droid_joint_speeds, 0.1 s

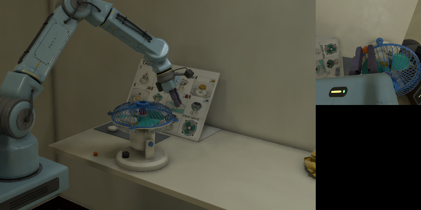R joints -8 40 -36 95 -8 41 -139, 602 -222 230, 13 -41 -90, -95 -32 1, 14. Torso joints 541. Camera -748 -1129 735, 77 56 -30, 60 -80 2

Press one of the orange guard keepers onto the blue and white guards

[0.08, -0.21, 0.05, 0.34, 0.00, -0.31, -0.12, 1.00, 0.000]
